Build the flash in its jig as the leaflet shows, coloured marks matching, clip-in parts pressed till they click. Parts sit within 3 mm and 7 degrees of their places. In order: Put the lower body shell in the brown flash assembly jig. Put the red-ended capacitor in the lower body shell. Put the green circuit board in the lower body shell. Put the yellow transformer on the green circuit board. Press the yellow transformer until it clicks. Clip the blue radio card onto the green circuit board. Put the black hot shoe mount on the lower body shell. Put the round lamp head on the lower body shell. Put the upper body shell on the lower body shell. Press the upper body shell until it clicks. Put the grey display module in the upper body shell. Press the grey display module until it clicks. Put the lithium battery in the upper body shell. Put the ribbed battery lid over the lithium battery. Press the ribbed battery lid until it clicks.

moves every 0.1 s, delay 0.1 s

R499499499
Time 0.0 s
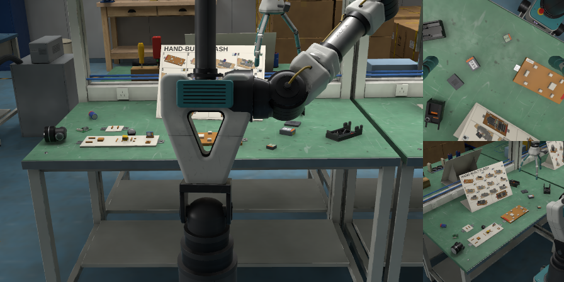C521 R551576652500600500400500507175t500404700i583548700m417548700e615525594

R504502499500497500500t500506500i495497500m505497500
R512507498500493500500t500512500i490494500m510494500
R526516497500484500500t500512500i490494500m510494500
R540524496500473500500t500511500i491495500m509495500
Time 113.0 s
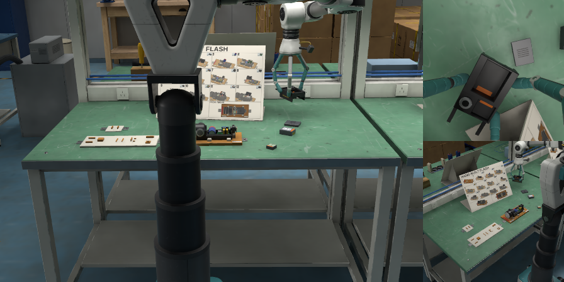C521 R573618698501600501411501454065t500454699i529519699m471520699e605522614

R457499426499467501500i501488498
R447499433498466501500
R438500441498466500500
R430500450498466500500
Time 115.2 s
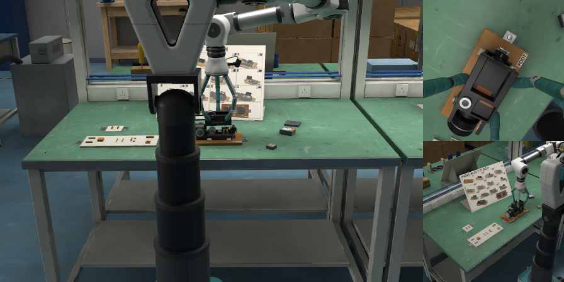C521 R506623643500600500497500400065t500454699i529518698m471519699e591530629

R500514498
R499514498
R499512499501501500500
R499509499
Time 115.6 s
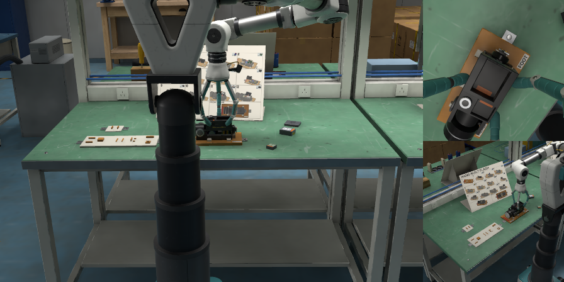C521 R506628643500600500495500400065t500454699i529518698m471519699e590532628

R499506499
hold
R499501499
hold
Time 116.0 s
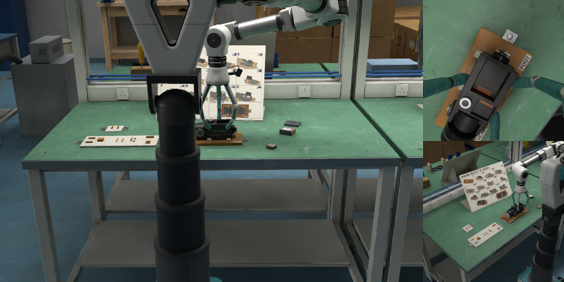C521 R506630643500600501495501400065t500453699i529518698m471519699e590533628

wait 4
R499500500
hold
hold
hold
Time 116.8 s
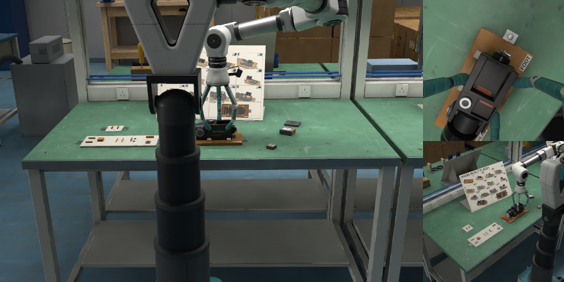C521 R506631643500600501495501400065t500453699i529518698m471519699e590533628

hold
Rt500510499i500495500m501493500
Rt500501500i500500501m500500501
Rt500499500i501500500m499500500
Rt500499500i502500500m498500500
Rt500498500i503500499m497500499
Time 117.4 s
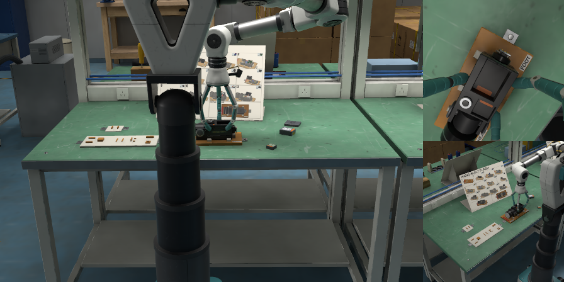C521 R506631643500600501495501400068t500451700i530519698m470521699e590533628

Rt500498500i504501500m497501500
Rt500492500i514507500m486506500
Ri513506501m486506501
Rt500497500m490504500
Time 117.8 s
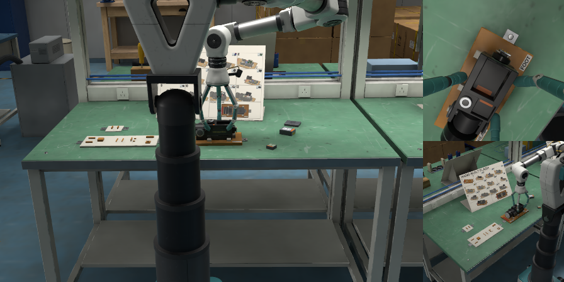C521 R506631643500600501495501400090t500444700i542525699m458526699e590533628

Rt500502500m497500500
R499496499t500504500
R499491499
R499486499
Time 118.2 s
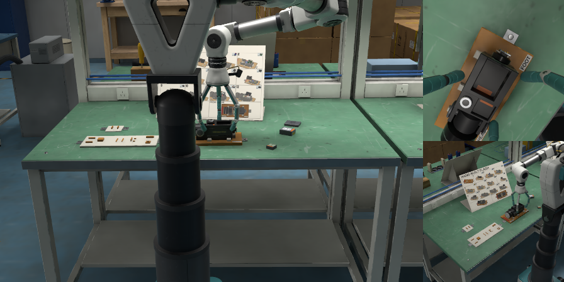C521 R506630643500600501495501400092t500447700i545526699m455526699e590533628

R499484499
R499486499
hold
hold
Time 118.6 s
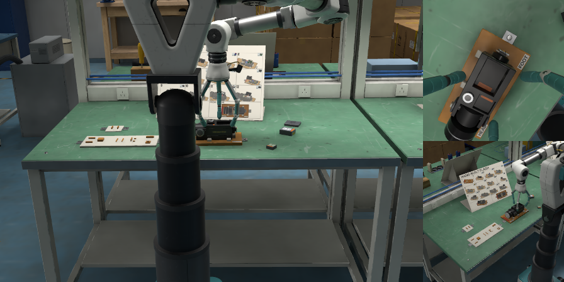C521 R507626643500600501495501400092t500447700i545526699m455526699e591531628

hold
hold
R501499500499499500500t500506500i495497500m505497500
R503499501t500511500i490494500m510494500
R505500502t500512500i490494500m510494500
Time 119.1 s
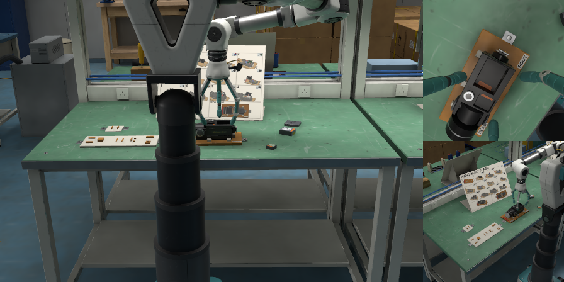C521 R507625643500600500495500400080t500453700i540523699m460523699e591531628

R506500502500499500500t500512500i490494500m510494500
R506500502500498500500t500501500i499500500m501499500
R506501502t500505499i493496499m507496499
R504504501t500503500i498499500m502499500
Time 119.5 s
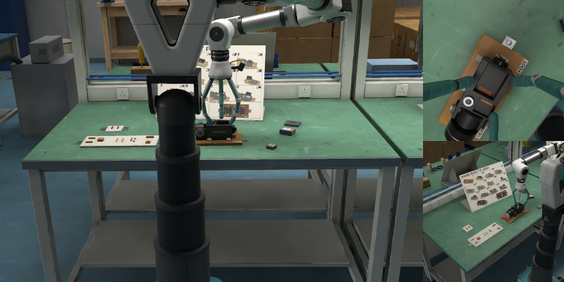C521 R509626644500600500497500400059t500464699i530518699m469518699e593530626

R502508500t500505500i497498500m504498500
R500509499t500500501
R500509499t500505499i492495499m508495499
R500511499t500507499i490495499m509494499
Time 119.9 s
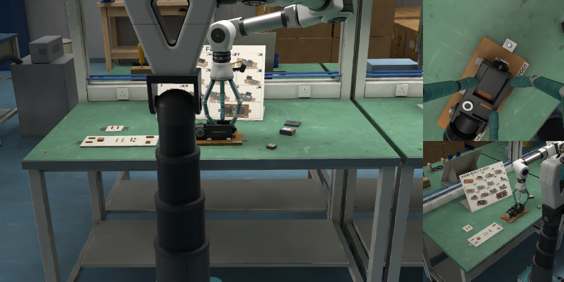C521 R510627644500600500497500400056t500466699i530517699m471517698e593531626

R500512499
Rt500506499
hold
R500506498e500499500
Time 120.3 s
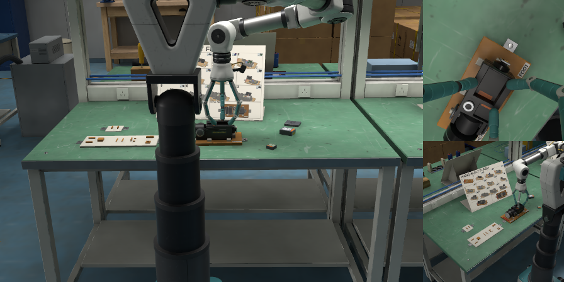C521 R510627645500600500497500400048t500467699i524514697m475515697e593531626

R500502498
R500501498
hold
Ri498498500m503498500
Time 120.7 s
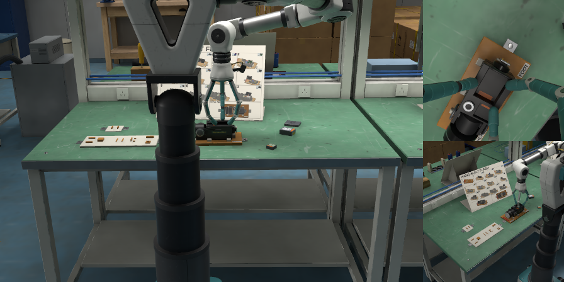C521 R510627645500600500498500400044t500467699i521513698m476514698e593530626

hold
hold
R501490496t500504499i501500500m502498500
R507478494499503500500t500499500i506503501m497501501
R524467485499510500500t500494501i511506502m491505502
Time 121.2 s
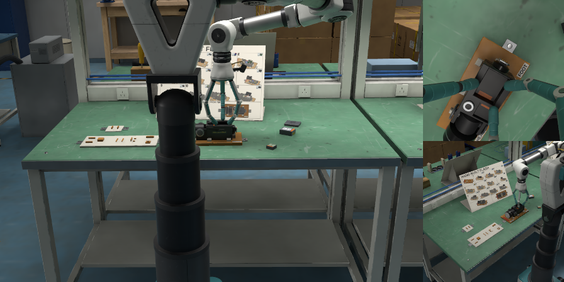C521 R511625644500600500497500400042t500470698i522513698m477513698e594529625

R544466476500518500500t500491501i511506501m490506501
R562476466500526500500i507504501
R571490461500530499500
R571508460499532499500e544488413
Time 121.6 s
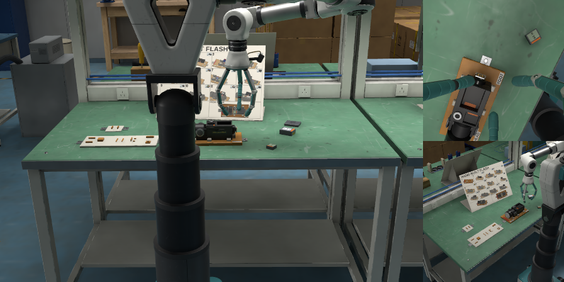C521 R529616636499600500472500404064t500461699i533519700m467519699e610523607

R564522464499530499500e533490421
R548535473499525500500
R532541481500519499500
R516540490500512499500
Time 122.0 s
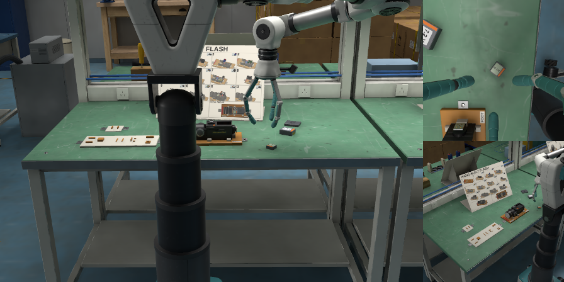C521 R548626627499600499444499417064t500461699i533519700m467519699e619522586

R507533495500507499500
R501520497
R500509498
R499502499
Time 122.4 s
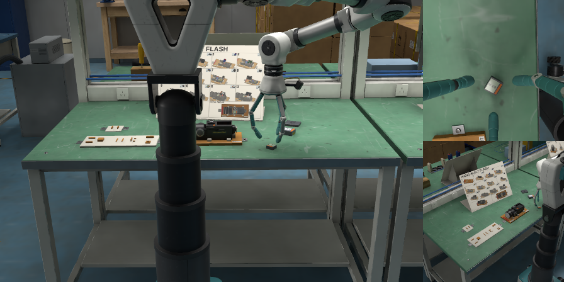C521 R550635626500600499439499421064t500461699i533519700m467519699e619524586

hold
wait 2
R498504499t500505500i495497500m504497500
R498510499501500500500t500511500i490494500m509495500
R498515499t500511500m509495500
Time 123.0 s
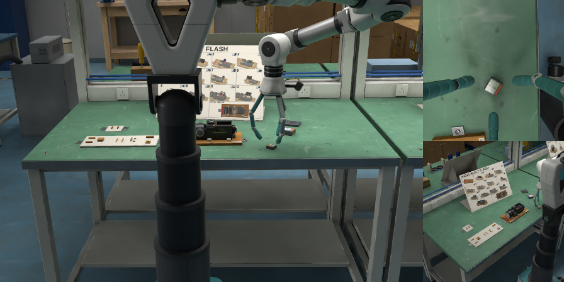C521 R550636626500600499439499421059t500464699i531518700m469517699e619525586

R499516499t500504499i494497498m506497499
R499514499t500501500i498499500m501500500
R499511500t500502500i497498500m502499500
Rt500508499i491495498m508495498
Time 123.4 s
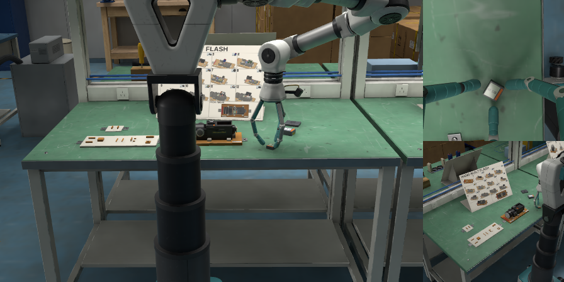C521 R550641626500600500439500421042t500472699i523513699m476514699e618527588

Rt500499500i499500500m500500501
R499500499t500498501i503502501m498501501
Rt500497501i506503501
Ri503501500
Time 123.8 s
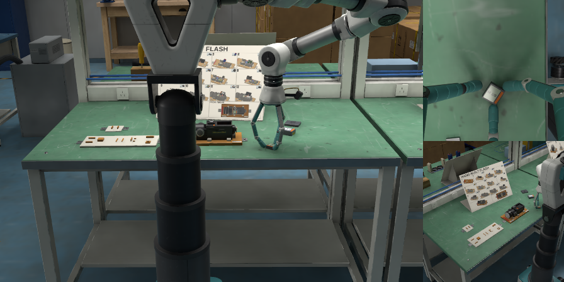C521 R550643626500600500439500421039t500473699i521513699m478513699e618528588

Ri501500500
Rt500505500i495497500m505497500
Rt500511500i490495500m510494500
Rt500512500i490494500m510494500
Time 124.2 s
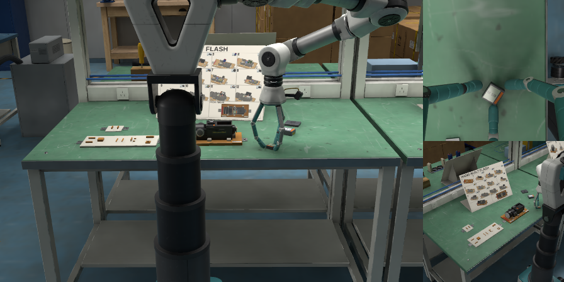C521 R550643626500600500439500421030t500479699i519511699m482510700e618528588

Rt500502499i497498499m503498499
Rt500502497i492496496m508496496
Rt500502498
R498493499i493498498m507497497
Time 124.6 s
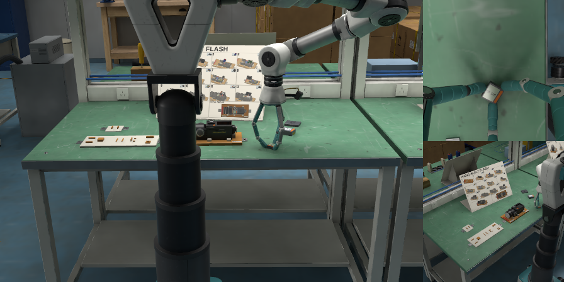C521 R550643626500600500439500421026t500481698i518509699m483508699e618528588

R498482499m507498498
R496466500500491500500t500503499
R494451502500476500500e505479492
R486445504500460500500
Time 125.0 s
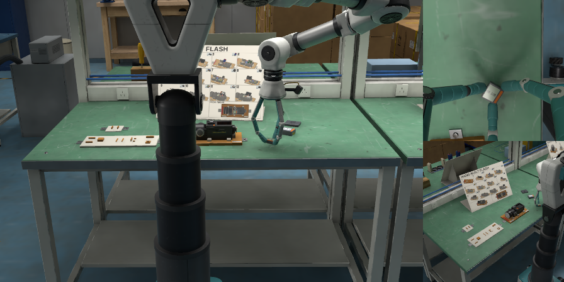C521 R549631626500600500451500413026t500482698i518509699m483509699e619524586

R476448509500448500500
R465459512500442499500
R458472516499439499500e486497545
R454483518499437499500e480500553
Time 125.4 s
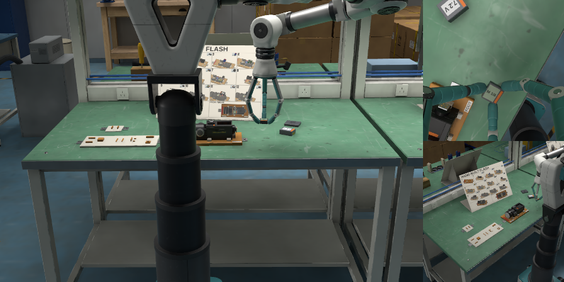C521 R540619629500600501506501400026t500482698i518509699m483509699e616521595

R453491519499437500500i492498498e475499555
R452496519500437500500e472500554
R451499518500438500500e470500552
R451499519500440501500e465500550
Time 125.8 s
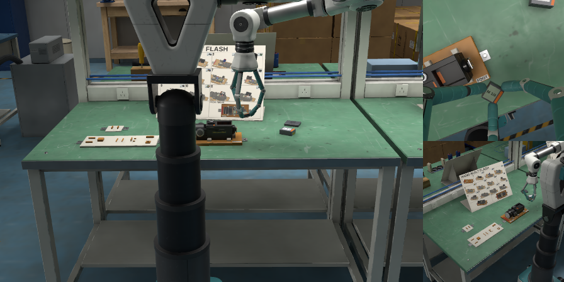C521 R524617635500600500571500429026t500482698i518510699m483509699e606521614

R451500519500443501500i493497498
R452501518500450501500
R455503517500458500500
R461506514501469500500m507498498
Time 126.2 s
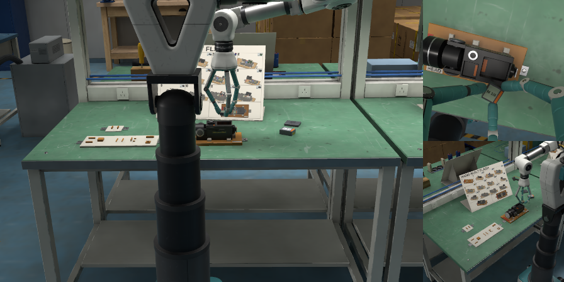C521 R508618641500600499598500482026t500482698i518509699m483509699e592521630

R470509511501480500500t500502500
R480509506500489501500
R489506503i492498498
hold
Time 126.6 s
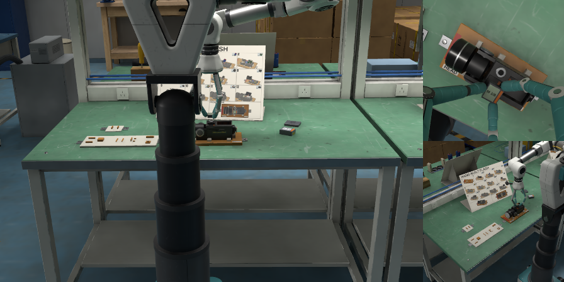C521 R500621644500600499600500500026t500482698i518509699m483509699e584523635

R498500500501500500500
R499499499
hold
hold
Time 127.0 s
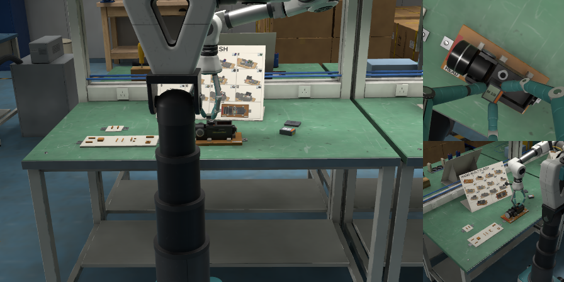C521 R500621644500600500600500501026t500482698i518509699m483509699e584523636

R500502499
R501506498501501500500
R501509497502501500500
R501510497
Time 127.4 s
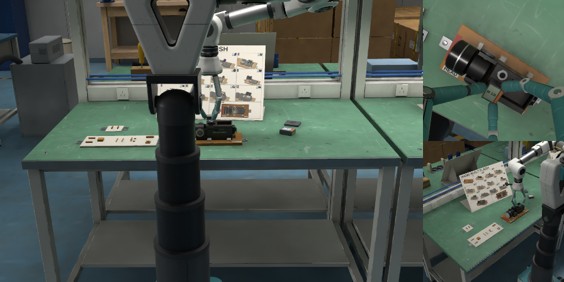C521 R500623644500600501600500500026t500482698i518509699m483509699e584524635

R500509498
R499508499501500500500
R499506499
R499505499
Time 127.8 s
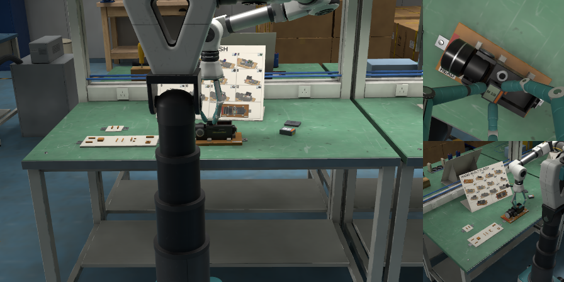C521 R500626643500600502600500500026t500482698i518509699m483509699e584526635

hold
hold
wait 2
Rt500501500i496499499m504499499
Rt500499500i500500501m500500501
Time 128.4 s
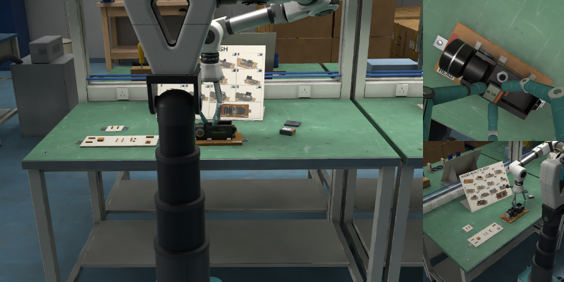C521 R500627643500600502600500500026t500482699i518509699m483509699e584527635

Ri501501500m499501500
Rt500498500i501501500m498501500
Rt500498500i502501499m498501500
Rt500497500i502501500m498501500
